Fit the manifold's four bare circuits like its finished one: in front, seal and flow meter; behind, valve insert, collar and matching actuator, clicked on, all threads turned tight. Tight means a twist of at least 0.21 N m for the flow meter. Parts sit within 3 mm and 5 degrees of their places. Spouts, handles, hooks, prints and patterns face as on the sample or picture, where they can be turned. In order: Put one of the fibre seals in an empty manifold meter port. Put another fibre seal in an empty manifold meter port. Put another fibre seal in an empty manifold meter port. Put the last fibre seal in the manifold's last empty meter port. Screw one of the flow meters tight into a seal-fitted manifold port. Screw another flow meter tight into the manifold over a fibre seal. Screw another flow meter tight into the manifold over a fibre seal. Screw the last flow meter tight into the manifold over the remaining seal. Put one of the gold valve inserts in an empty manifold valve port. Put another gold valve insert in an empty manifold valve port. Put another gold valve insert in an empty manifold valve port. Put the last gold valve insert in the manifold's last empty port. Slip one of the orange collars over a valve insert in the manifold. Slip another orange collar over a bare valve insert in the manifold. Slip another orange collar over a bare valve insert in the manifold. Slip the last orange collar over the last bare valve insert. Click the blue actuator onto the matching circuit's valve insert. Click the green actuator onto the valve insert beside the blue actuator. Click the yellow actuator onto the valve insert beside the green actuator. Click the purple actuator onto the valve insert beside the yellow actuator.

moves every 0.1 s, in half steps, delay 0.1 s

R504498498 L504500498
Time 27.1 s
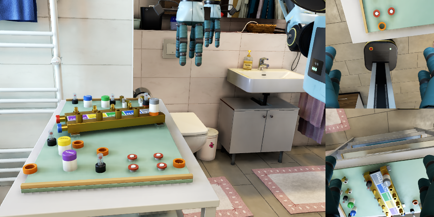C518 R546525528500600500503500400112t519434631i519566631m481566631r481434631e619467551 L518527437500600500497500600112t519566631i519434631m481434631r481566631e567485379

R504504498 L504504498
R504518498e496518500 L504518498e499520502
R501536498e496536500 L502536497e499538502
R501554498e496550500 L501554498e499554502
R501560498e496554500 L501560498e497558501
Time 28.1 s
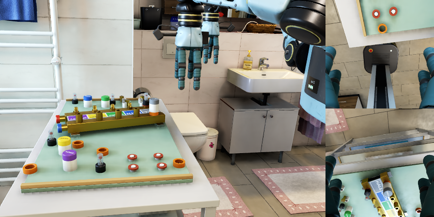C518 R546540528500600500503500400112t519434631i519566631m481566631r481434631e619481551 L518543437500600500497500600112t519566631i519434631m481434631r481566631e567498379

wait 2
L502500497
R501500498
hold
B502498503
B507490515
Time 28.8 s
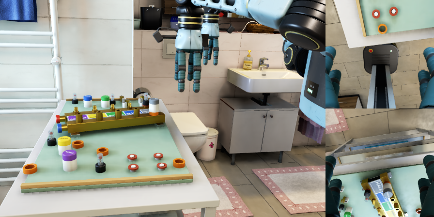C518 R546541528500600500503500400112t519434631i519566631m481566631r481434631e619483551 L518543437500600500497500600112t519566631i519434631m481434631r481566631e567501379

B515480532
B523470548
B529464559
B532461564
B531461564
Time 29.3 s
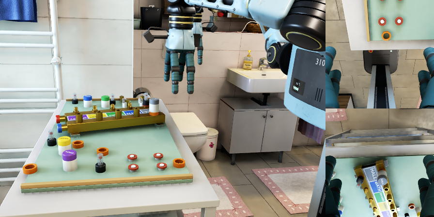C518 R526541526500600500516500401112t519434631i519566631m481566631r481434631e595483558 L511543431500600500484500599112t519566631i519434631m481434631r481566631e567501381

B528464558
B523472547
B515481531
B506492514
hold
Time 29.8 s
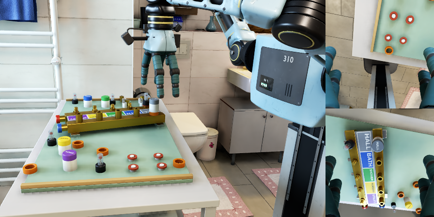C518 R496541517501600500535500406112t519434631i519566631m481566631r481434631e559483562 L500544422501600500465500594112t519566631i519434631m481434631r481566631e566501383

hold
hold
hold
hold
hold
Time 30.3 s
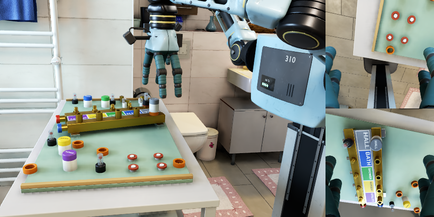C518 R497541517500600500536500407112t519434631i519566631m481566631r481434631e558484562 L501543421500600500464500593112t519566631i519434631m481434631r481566631e566501383

hold
hold
L511502486
L517508468
L531514440
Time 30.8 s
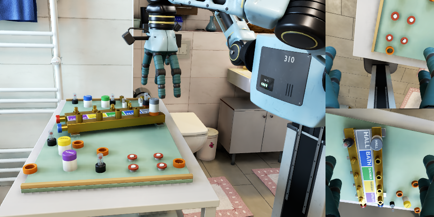C518 R497541517500600500536500407112t519434631i519566631m481566631r481434631e558483562 L501543421500600500464500593112t519566631i519434631m481434631r481566631e566501383

L546518416
L556522394
L563524384
L566526378500500500500
L567528377e581520418
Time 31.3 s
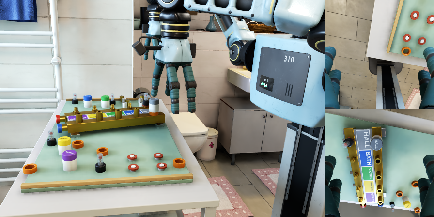C518 R496541517500600500536500407112t519434631i519566631m481566631r481434631e558484562 L509547404500600500464499593112t519566631i519434631m481434631r481566631e576503367

L566528374
L566528374
L566528374
L566528378
L562526385
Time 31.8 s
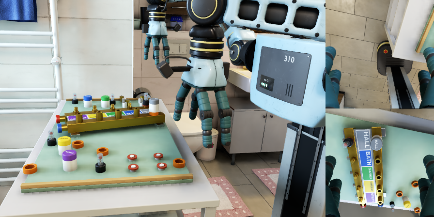C518 R496541517500600500536500407112t519434631i519566631m481566631r481434631e558484562 L522553378499600501464499593112t519566631i519434631m481434631r481566631e594508351

L554524397
L544520419
L533514441
L521508466
L510502483
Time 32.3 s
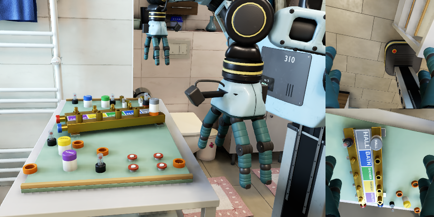C518 R497541517500600500536500407112t519434631i519566631m481566631r481434631e558483562 L533558358499600501464499593112t519566631i519434631m481434631r481566631e607515344

hold
hold
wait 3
L503498502
Le501492503
L503498502
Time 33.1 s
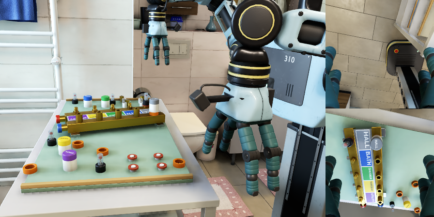C518 R497541517500600500536500407112t519434631i519566631m481566631r481434631e558483562 L534559356500600500464500593112t519566631i519434631m481434631r481566631e609516343

hold
hold
hold
hold
R502498501497500501500
R500496504492498502500
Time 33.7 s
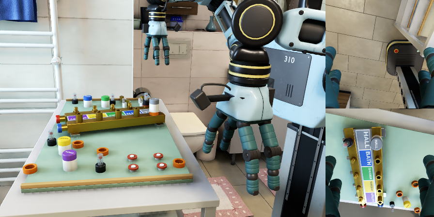C518 R497541517500600500536500407112t519434631i519566631m481566631r481434631e558484562 L534558356500600500464500593112t519566631i519434631m481434631r481566631e609515344

R497492505484496504500
R496488507475494506500
R494484506464492509500
R492480502455488513500e508574565
R489478496447482515500e500596570
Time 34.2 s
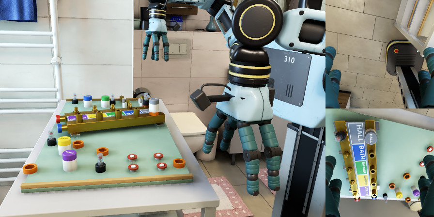C518 R495539517497599484539486409112t519434631i519566631m481566631r481434631e560489568 L534559356500600500464500593112t519566631i519434631m481434631r481566631e609515344

R487474483439476520500e491614567
R488470465433468523500e476632556
R490462443431460526500e460642539
R494452420428452531500e439648517
R502438396427446536500e419646491
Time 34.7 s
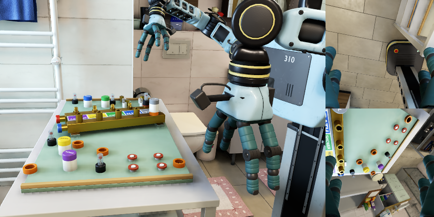C518 R492532510491580440561457433112t519434631i519566631m481566631r481434631e558513581 L534558356500600500464500593112t519566631i519434631m481434631r481566631e609515344

R511426376430442535500e395636461
R517440359443448517500e378616427
R517496347477462484500e372580402
R518560341518478455500e374544383
R527602341553492443500e387512374
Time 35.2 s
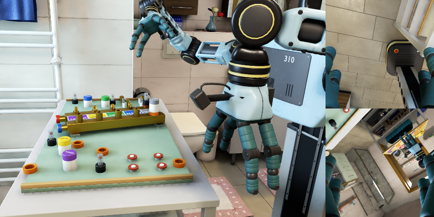C518 R494523483510551415581445477112t519434631i519566631m481566631r481434631e537540573 L534558356500600500464500593112t519566631i519434631m481434631r481566631e609515344

R538616350575504449500e402486372
R545614366587512463500e415464365
R544606391592520483500e432448368
R536594417591526501500e450436377 Le497498501
R525578443584530515500e466432389
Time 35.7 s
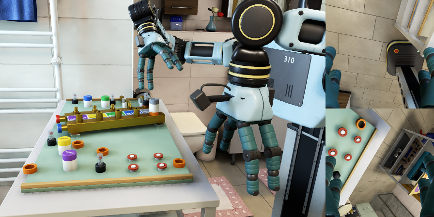C518 R502547454528583451562445443112t519434631i519566631m481566631r481434631e516537546 L534559356500600500464500593112t519566631i519434631m481434631r481566631e609515344

R513562463574530524500e480432404
R503546479562528528500e490440419
R496532491550526530500e498444433
R495520497536520526500
R495512501524514519500
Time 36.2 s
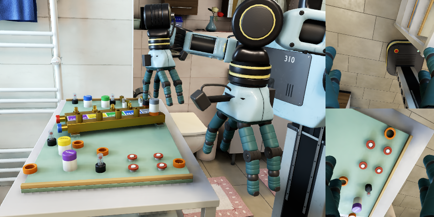C518 R503559448507599493552490415112t519434631i519566631m481566631r481434631e512524526 L534559356500600500464500593112t519566631i519434631m481434631r481566631e609514344

hold
hold
hold
R501498503499500502500
hold
hold
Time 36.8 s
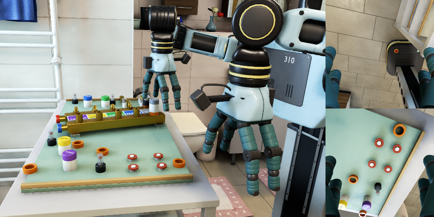C518 R502560448500600500548500412112t519434631i519566631m481566631r481434631e512521522 L534559356500600500464500593112t519566631i519434631m481434631r481566631e609515344

R500510500t500509500i500491500m500491500r500509500
R497526501t500512500i500488500m500488500r500512500
R496548500500502500500t500511500i500489500m500489500r500511500
R491568499t500511499i500490499m500489499r500510499
R489588496500506500500t500511500i500489500m500489500r500511500
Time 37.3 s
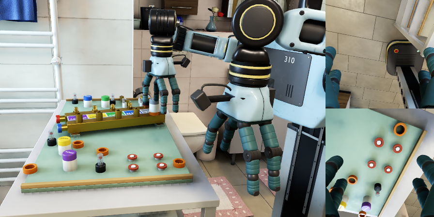C518 R501563448500600500548500412094t519445631i519556632m481556632r481444632e512522522 L534559356500600500464500593112t519566631i519434631m481434631r481566631e609515344

R486600496t500511500i500489500m500489500r500511500
R489598496499506502500t500512500i500488500m500488500r500512500
R490588497t500512500i500489500m500489500r500511500
R494568499t500512500i500489500m500489500r500511500
R496550500500502500500t500511500i500488500m500488500r500512500
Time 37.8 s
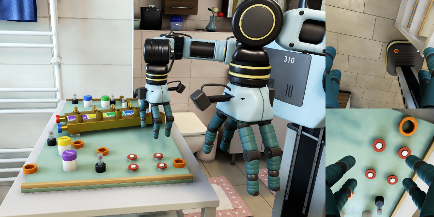C518 R498583446500600500545500411062t519462631i519540631m481540631r481460631e511531522 L534559356500600500464500593112t519566631i519434631m481434631r481566631e609515344

R499530502t500505500i500489500m500489500r500511500
Rt500504500i500495500m500495500r500505500
hold
Rt500508499i500491498m500491498r500509498
Rt500501500i500498500m500498500r500502500
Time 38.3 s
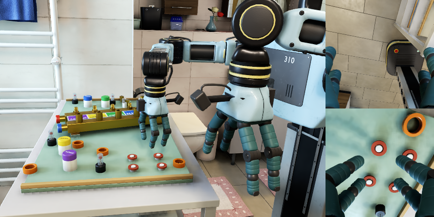C518 R498590446500600500544500410040t519472631i519529631m481529631r481471631e511534522 L534559356500600500464500593112t519566631i519434631m481434631r481566631e609515344

Ri500499500m500499500r500501500
hold
hold
R502498504
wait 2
R501498503
hold
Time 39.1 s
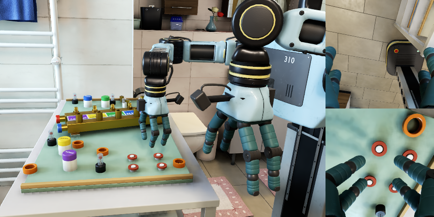C518 R498589446500600500544500410037t519474631i519527631m481526631r481473631e511534522 L534559356500600500464500593112t519566631i519434631m481434631r481566631e609515344

hold
R502510501499492502500
R500526500499484502500
R500546500500484500500
R500558500
R502556501
R502548501
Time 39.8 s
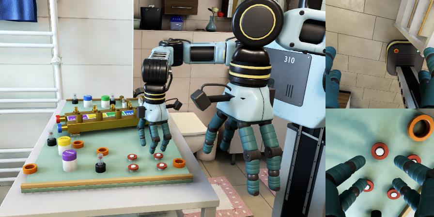C518 R498596446500600500551500414037t519474631i519527631m481526631r481473631e511536521 L534559356500600500464500593112t519566631i519434631m481434631r481566631e609515344

R503538502
R502528504
R501518503
hold
hold
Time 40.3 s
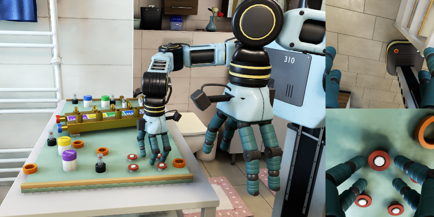C518 R498604446500600500551500414037t519474631i519527631m481526631r481473631e511540521 L534559356500600500464500593112t519566631i519434631m481434631r481566631e609515344

hold
R502498501t500505500i500495500m500495500r500505500
R501496503
R501494503t500506500i500495500m500495500r500505500
Rt500501500i500499500m500499500r500501500
Rt500504498i500493498m500494498r500507498
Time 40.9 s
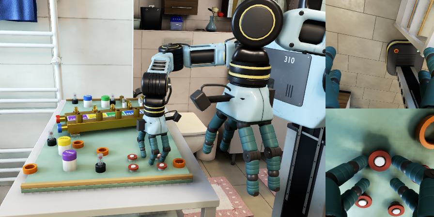C518 R498604446500600500551500414028t519478631i519523631m481522631r481478631e511540521 L534559356500600500464500593112t519566631i519434631m481434631r481566631e609515344

R502496501t500507498i500488497m500489497r500511497
R501486503t500509497i500486496m500487496r500513496
R500472507
R493458528t500509498i500487496m500493498r500506498
R484448554t500506499i500491498m500500501r500499501e502468548
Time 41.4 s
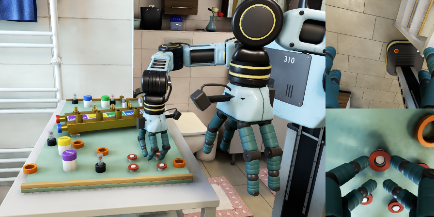C518 R498601446500600500551500414024t519480630i519520631m481511628r481489628e511539521 L534559356500600500464500593112t519566631i519434631m481434631r481566631e609515344

R472444581t500503500i500495499m500506502r500494502e506466571
R466446601i500495499e513470587
R460450614e519482593
R459454620e526486593
R458460622e532490591
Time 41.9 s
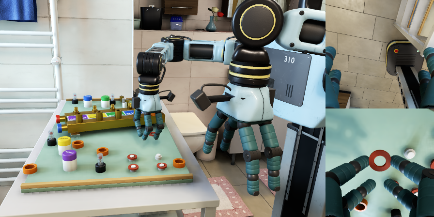C518 R492591462499600500551500414025t519480631i519521631m481514629r481486629e513533536 L534559356500600500464499593112t519566631i519434631m481434631r481566631e609515344

R457464623e537488587
R458466624
R458468624t500504499i500494498
R458472624500502500500m500499500r500501500
R456476625i500493498
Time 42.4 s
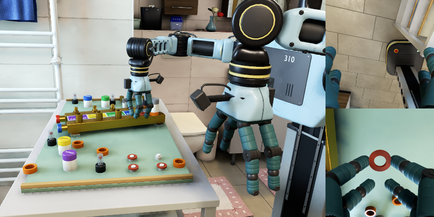C518 R483583487500600499551500414025t519480631i519521631m481515629r481485629e521531555 L534559356500600500464500593112t519566631i519434631m481434631r481566631e609514344

R456482625
R456486625i500494498
R457490626m500501501r500499501
R458498624t500503499i500495499m500502501r500498501
R463510613i500496499
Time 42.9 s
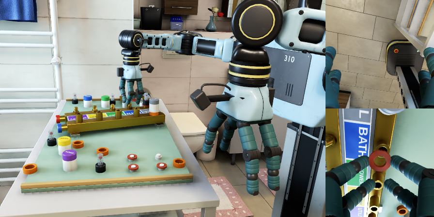C518 R473579513500600499551499414024t519480631i519521631m481514629r481486629e529531566 L534559356500600500464500593112t519566631i519434631m481434631r481566631e609514344

R469522595m500502500r500498500
R477532566t500502499i500496499
R486534538t500503499
R496526519t500505499i500492498m500497499r500503499
R500512507502502501500t500506499i500491498m500496499r500505499
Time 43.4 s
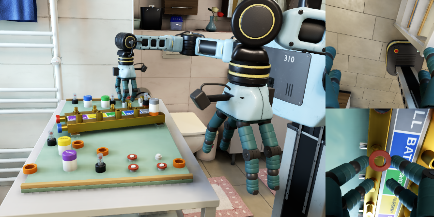C518 R467584531500600499551499414025t519480631i519521631m481516630r481483630e533532570 L534558356500600500464500593112t519566631i519434631m481434631r481566631e609514344

Rt500504499i500493498m500498500r500502500
Ri500494498
Rt500503499m500502500r500498500
Rm500501500
Rr500499500
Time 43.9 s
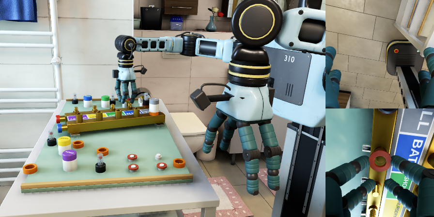C518 R467585532500600500550500413024t519480631i519521631m481514630r481486630e534533570 L534558356500600500464500593112t519566631i519434631m481434631r481566631e609514344

Ri500495499
R504498498
hold
hold
hold
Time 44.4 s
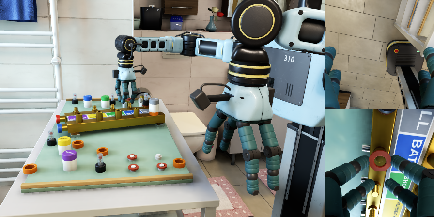C518 R467585532500600500550500413025t519480631i519521631m481515629r481485629e534533570 L534558356500600500464500593112t519566631i519434631m481434631r481566631e609514344

R500508500
R500518500
R500526500
R500528500
R501526498
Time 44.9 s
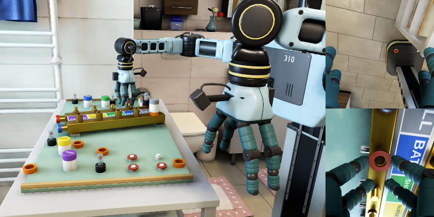C518 R466589532500600500550500413025t519480631i519521631m481515629r481485629e533533570 L534558356500600500464500593112t519566631i519434631m481434631r481566631e609514344

R503524499
R503516499
hold
hold
hold
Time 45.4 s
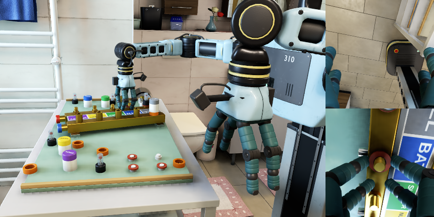C518 R466592532500600500550500413024t519480631i519521631m481515629r481485629e533534570 L534558356500600500464500593112t519566631i519434631m481434631r481566631e609514344

hold
Rt500502500i500497499
Rt500501500i500501500
Rt500498500i500502500m500502500r500498500
R502496501t500496500i500504500m500505500r500495500
R502484501t500494500i500505500m500508501r500492501
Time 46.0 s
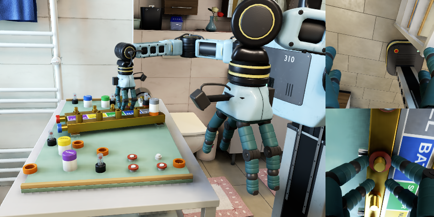C518 R466592532500600500550500413026t519480631i519522631m481515629r481485629e533534570 L534558356500600500464500593112t519566631i519434631m481434631r481566631e609514344

R504468498i500503500m500508501r500492501
R509450482t500498500m500506501r500494501
R516440461m500504501r500496501
R527442428e482482483 Le497502501
R536452400
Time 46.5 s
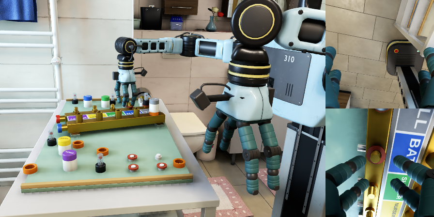C518 R467586530500600500550500413035t519474631i519526631m481524631r481476631e533533570 L534558356500600500464500593112t519566631i519434631m481434631r481566631e609514344

R543464381500502500500m500501500
R546474376r500499500
R546482372500504500500m500501500
R546488372498504499500
R547494370498504499500
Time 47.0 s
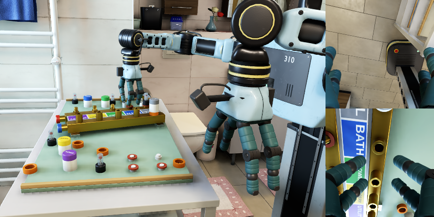C518 R475578506499600500549501413035t519474631i519526631m481525631r481474631e527530563 L534558356500600500464500593112t519566631i519434631m481434631r481566631e609515344

R547498370498504499500e454494426
R547502370498506499500e454490417
R547502370
R546506372498506499500
R548508373
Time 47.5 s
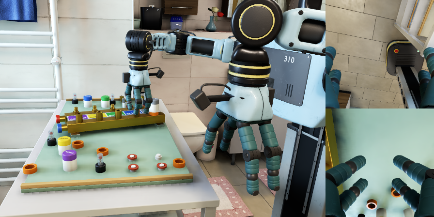C518 R484578479500600501546501411035t519474631i519526631m481526631r481474631e517529548 L534559356500600500464500593112t519566631i519434631m481434631r481566631e609515344

R546512372498504499500
R546516372497504501500
R545522373
R546526376
R542530387499502502500
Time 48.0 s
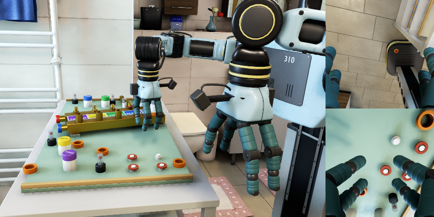C518 R493581451500600500543500410035t519474631i519526631m481526631r481474631e511529526 L534559356500600500464500593112t519566631i519434631m481434631r481566631e609515344

R537534403
R526536429
R518536455
R508524479
R504512493
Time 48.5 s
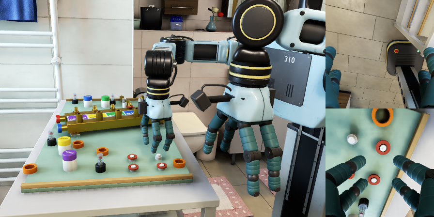C518 R500588432500600501542501409035t519474631i519526631m481526631r481474631e512532508 L534559355500600500464500593112t519566631i519434631m481434631r481566631e609515344

R502504501
hold
hold
hold
hold
hold
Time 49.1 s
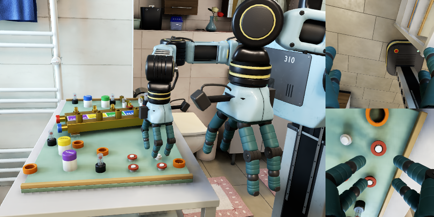C518 R501590431499600500542500409035t519474631i519526631m481526631r481474631e512533507 L534559356500600500464500593112t519566631i519434631m481434631r481566631e609515344

R500498504
hold
R500500504
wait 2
R500510504t500499500i500501500m500501500r500499500
R500524504
R500542504
R501554503
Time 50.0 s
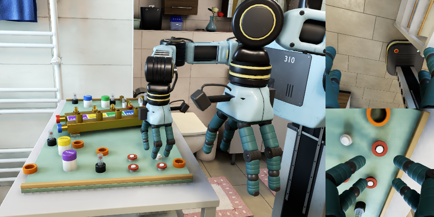C518 R500591431499600500542500409036t519474631i519526631m481526631r481474631e512534507 L534559356500600500464500593112t519566631i519434631m481434631r481566631e609515344

R502552504
R502544504498500499500
R501534503
R501526503
R501516503
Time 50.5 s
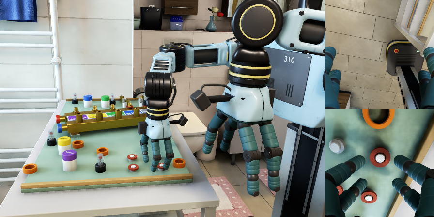C518 R500601431500600500542500409037t519473631i519526631m481526631r481473631e512538507 L534559356500600500464500593112t519566631i519434631m481434631r481566631e609515344

hold
hold
hold
hold
R502500501t500505500i500495500m500495500r500505500
R502500501500502500500
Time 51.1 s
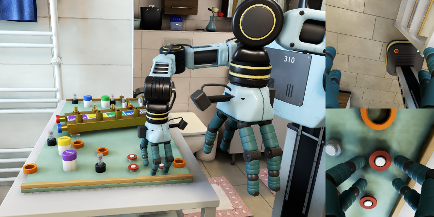C518 R500603431500600500542500409037t519473631i519526631m481526631r481473631e512539507 L534559356500600500464500593112t519566631i519434631m481434631r481566631e609515344

Rt500505500i500495500r500505500
Rt500501500i500498500m500499500r500501500
R503498502500500500500t500504499i500493499m500494499r500506499
R502496504t500508498i500488497m500489497r500511497
R502484504t500510497i500486495m500487496r500513496
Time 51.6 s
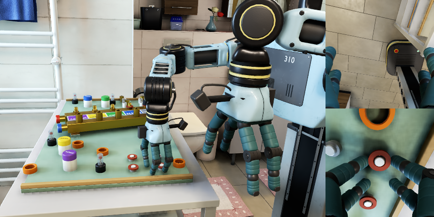C518 R500603431500600500541500409025t519479631i519520631m481520631r481480631e512539507 L534559356500600500464500593112t519566631i519434631m481434631r481566631e609515344

R498470508
R487456530m500494498r500506498
R473448554t500507498i500490497m500499500r500501500
R459446580t500506499i500492498m500503502r500497502
R449450600t500504499i500494498m500505502r500495502
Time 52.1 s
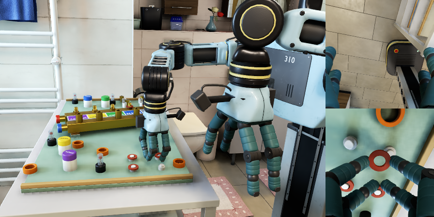C518 R497596436500600500541500409023t519480631i519519631m481509627r481491627e511537511 L534559356500600500464499593112t519566631i519434631m481434631r481566631e609515344

R443454611i500495499m500506502r500494502
R440460616t500503499i500496499r500495501e507476590 Le497498501
R438464619m500504501r500496501
R438468619t500502500i500496499m500503501r500497501
R438472619i500495499r500499501
